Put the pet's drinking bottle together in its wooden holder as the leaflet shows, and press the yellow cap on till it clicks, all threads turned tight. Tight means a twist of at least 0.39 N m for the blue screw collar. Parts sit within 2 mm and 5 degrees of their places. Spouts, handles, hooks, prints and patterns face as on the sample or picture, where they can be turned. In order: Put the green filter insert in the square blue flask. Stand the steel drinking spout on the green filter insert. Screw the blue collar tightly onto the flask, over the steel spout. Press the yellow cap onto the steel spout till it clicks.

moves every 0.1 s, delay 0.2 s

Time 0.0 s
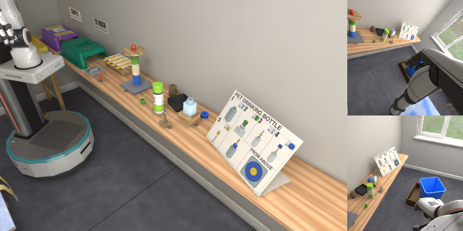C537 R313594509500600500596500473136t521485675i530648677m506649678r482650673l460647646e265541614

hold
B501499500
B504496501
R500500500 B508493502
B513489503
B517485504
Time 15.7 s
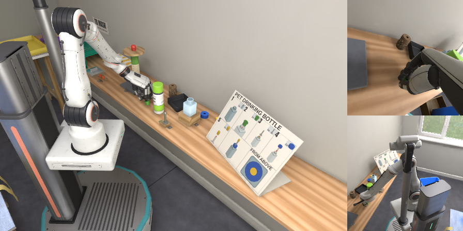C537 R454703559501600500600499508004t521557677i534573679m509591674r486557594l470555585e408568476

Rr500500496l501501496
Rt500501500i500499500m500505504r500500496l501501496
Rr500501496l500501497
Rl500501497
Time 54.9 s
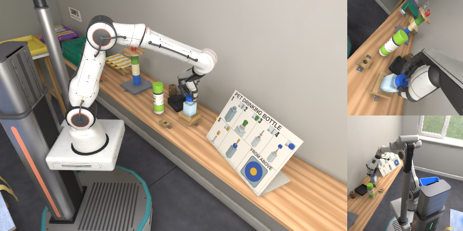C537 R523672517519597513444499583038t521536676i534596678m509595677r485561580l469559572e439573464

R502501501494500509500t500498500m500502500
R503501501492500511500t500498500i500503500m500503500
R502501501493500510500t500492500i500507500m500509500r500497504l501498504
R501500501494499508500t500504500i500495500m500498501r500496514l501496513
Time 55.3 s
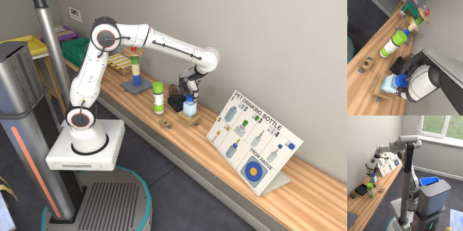C537 R524672517509599507444500583043t521534677i534598678m509597677r485561580l469559572e446577467

R500499501497492504500i500494500m500496501
R499499500499486501500m500495500
R499499499500483500500t500501500m500494500
R499499499500484500500m500494500
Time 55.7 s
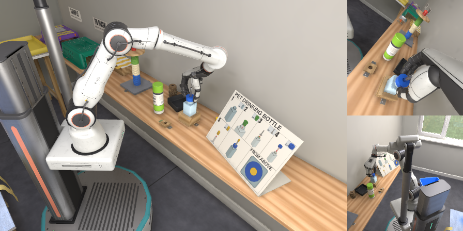C537 R524673517500600500437500578041t521535677i534597679m509597678r486557593l469555584e453581470

R499500500500490500500m500499500
R499500500500498500500t499508498i499494498m500498498r500500499l501500499
R499500499500511500500t500516497i499491498m500496498r500500496l501501496
R499500499500523500500t500520495i499490497m500493497
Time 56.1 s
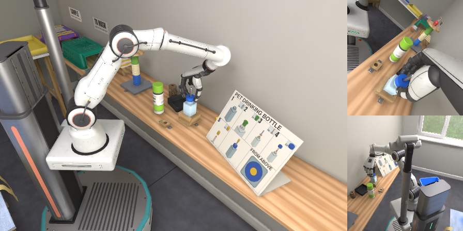C537 R524673517500600500424500565040t522534677i534596679m509594678r486557594l469555585e456583471

R499500499500535500500t501520495r500500496l501501496
R499500499500543500500m500492497r500500496l501501496
R498499498501547499500i498490498r500501496
R498499499501548499500t502519496r500501496l500501497
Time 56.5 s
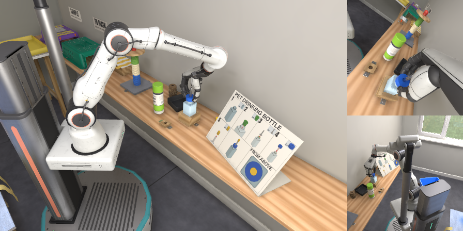C537 R524673517499600499455500589036t521537676i534595678m509594677r486557589l470557580e446577467

R499499499501545498500r500501496l500501497
R499499499500543498500
R498500500500539498500r500501496l500501497
R498500500500535498500
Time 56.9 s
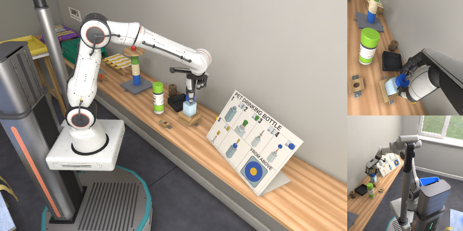C537 R524673517498600499529501596036t520537677i534595678m509594677r486558583l470558575e427569462

R498500500500531498500
R498500499500527499500t504519496r499502498l500501498
R499500500500523499500
R499500500500520499500
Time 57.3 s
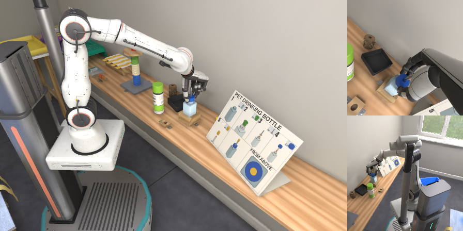C537 R524673517499600500566501575036t520537677i534595678m509594677r486559581l469559573e415567460

R499500500499518499500
R499500500499517499500
R499500500500516499500
R499500500500516499500
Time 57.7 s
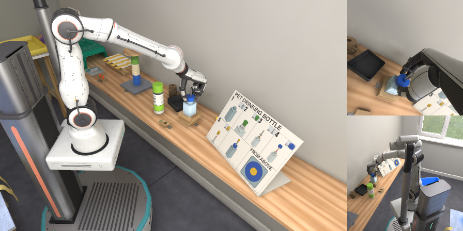C537 R524673517499600500585501553036t521537677i534595678m509593677r485560579l469560572e411566460

R499500500500516500500
R499500500499516500500
R500500500499518500500
R500500500499520500500
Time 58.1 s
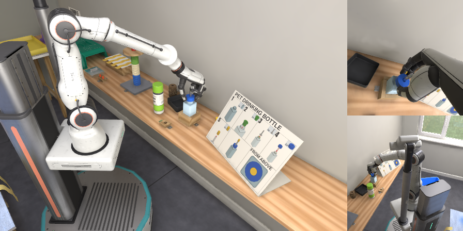C537 R523673517499600501595500531036t521537677i534595678m509594677r485560579l469560572e409566459

R499501500500524500500
R499500500500528499500
R500500500499536499500
R500500500499544500500t504519495m499493498r500501500
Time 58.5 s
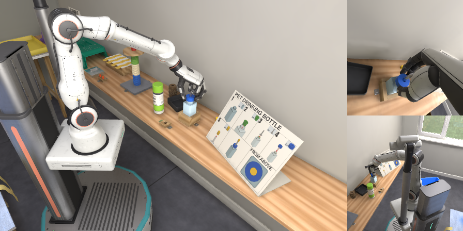C537 R523673517500600501600500494036t521537677i534595678m509594677r485560579l469560572e411566461

R500500500499549500500
R500500500499548500500
R500500501499542501500
R500500501499533501500
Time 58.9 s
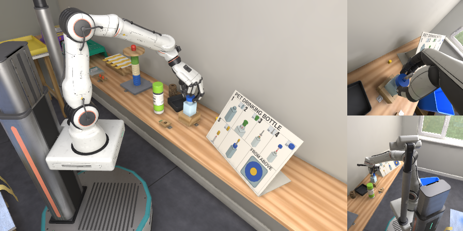C537 R523673517501600501579500439036t522537677i534595678m508594677r486561579l469560572e423569472

R499500500499519501500
R499500499500508501500
hold
hold
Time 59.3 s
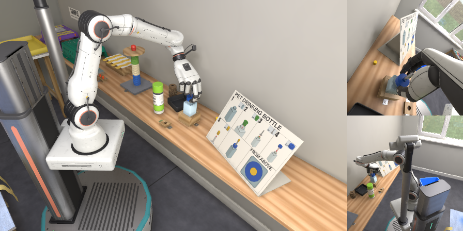C537 R523673517500600500549499413036t522537677i534595678m508594677r486561579l469560572e430573479

Rt501510498i499494499m500496499
Rt500501500i500499500m500499500
Rt500499500i500501500m500501500
Rt500499500i500502500m500502500
Rt500499500i500502500m500503500
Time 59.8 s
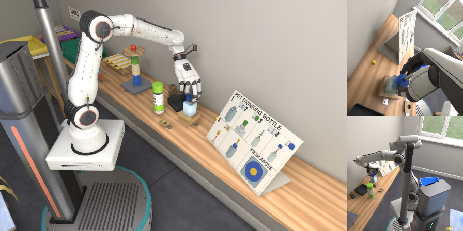C537 R523673517500600500548500412040t522535677i534597679m508595678r486561579l469560572e430573479

Rt500498500i500503500m500503500
Rt500492500i500508500m500509500r500499502l500499502
Rt500493499m501508500r500497509l501496505
Rr500499507l501498505
Rt500499500i500501499r500499504l501498508
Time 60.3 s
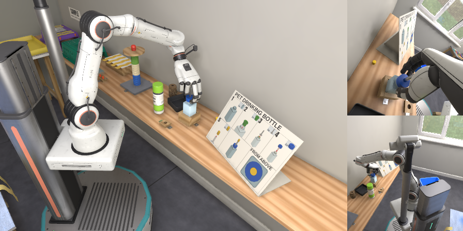C537 R523673517500600500548500412056t522528676i534605679m509604678r486558585l469557576e430573479

R500499499500494500500r500500503l501499506
R500499499500482500500l501499506
R499499499500470500500t500501500r500500503
R499498499500459499500r500500503
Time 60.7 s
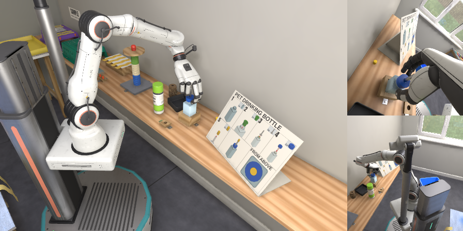C537 R524673517499600500558500419057t522527677i534605678m509605678r486558589l469556582e428572477

R499498499501453499500r500500503
R498498499501452500500
R498499499501456499500r500499502
R499499499501463499500
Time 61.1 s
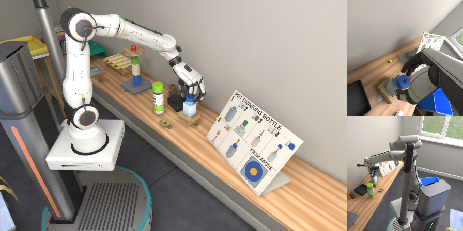C537 R523673517498600499596501471056t522528677i534605678m509605678r486558592l470556584e415567465

R499498498501471499500
R500498499502476499500
R500498499502479500500
R500498499501482500500
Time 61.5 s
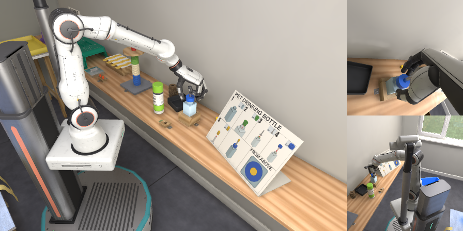C537 R523673517499600499598501518056t522528677i534605678m509605678r486557594l470556584e410566460

R500499499501484500500
R500499499501485500500
R500499499501485500500
R500499499501484500500
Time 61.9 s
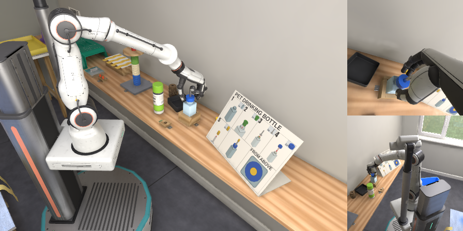C537 R523673517500600499589501545056t522528677i534605678m509605678r486557594l470556584e410566460

R500499499501483500500
R500499500501482500500
R499499500501481500500
R499500499501478500500
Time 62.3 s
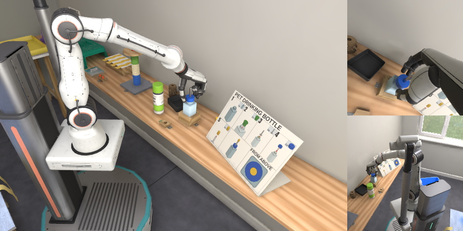C537 R524673517500600499577501564056t522528677i534605678m509605678r486557594l470556584e413566460

R500499499501474500500
R500499499501470501500
R500499499501467501500
R500500499500463501500
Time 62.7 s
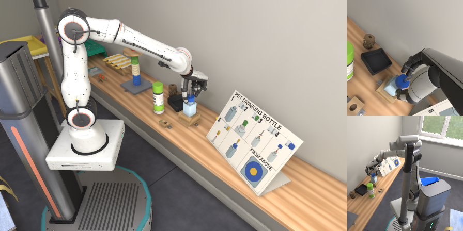C537 R524673517501600499547500588056t522528677i534605678m509605678r486557594l470556584e420567461

R500500499500458501500
R500500499500455502500
R499500499500454502500t500504500i500497500m500496500
R499500499499453502500t500505500i500496500
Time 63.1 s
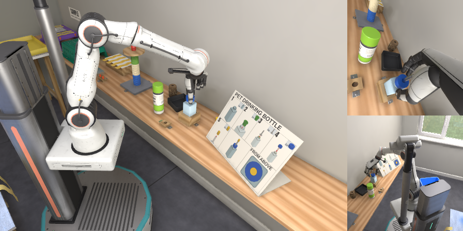C537 R524673517502600500488500599056t522528677i534605678m509605678r486557594l470556584e437572464

R499500499499456502500m500496500
R500500499499465502500t500504500i500496500m500496500
R499500499499476502500t500504500i500496500m500496500
R499501499498488502500m500496500
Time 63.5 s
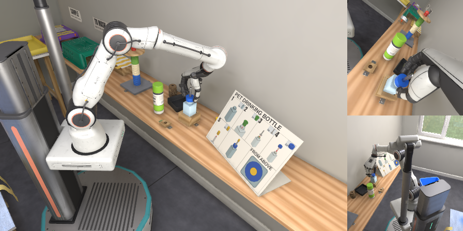C537 R524673517501600501432500573046t522533677i534601678m509600678r486557594l470556584e453581470

R499501499498501501500t500504500i500496500m500496500
R499501499499515501500t499499500i499500500m500496500
R499500498500528500500i500502500m500495500
R498500498500539500500t501505499i499499500m500499499
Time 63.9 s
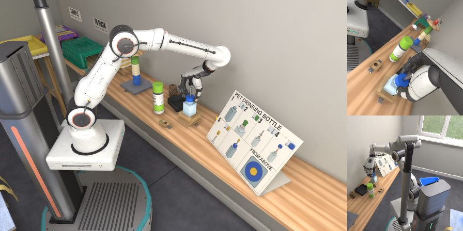C537 R524673517500600500435500576040t521535677i534598678m509595678r486557594l470556584e454582470

R498499498500547500500t502514497i499494499m500497498r500500496l500500497
R498499498501549499500t503521495i499491498m500494497l501501496
R498499499501549498500m499492498r500500496
R498499499500546498500i499492498r500500496l501501496
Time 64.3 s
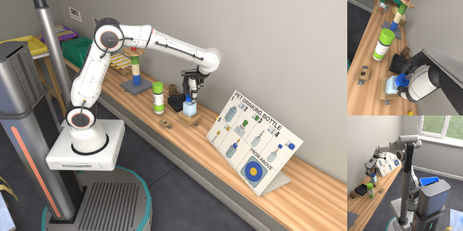C537 R524673517499600499488501599037t521537676i533597678m509595677r486557590l470556582e439573464

R498499499500543499500t502517496r500500496
R498499499501538498500r500501496l500501497
R498499500500533498500r500501496l500501497
R498500500500529499500
